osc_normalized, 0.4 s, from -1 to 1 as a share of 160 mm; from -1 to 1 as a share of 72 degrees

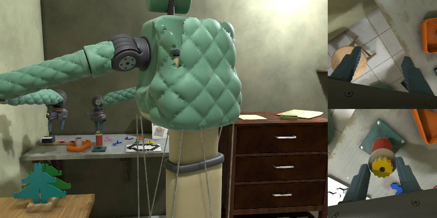R 741 151 137, 0 0 -100, 92 38 0, 42. L 695 439 202, 28 8 -96, 30 -95 0, 66. Base. Camera -979 719 553, 83 -54 -15, -54 -84 0

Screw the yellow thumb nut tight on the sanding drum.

[0.002, 0.000, 0.000, -0.002, -0.001, 0.652, 0.24, 0.000, 0.000, 0.000, 0.000, 0.000, 0.000, -0.19, 0.000, 0.000, 0.000]
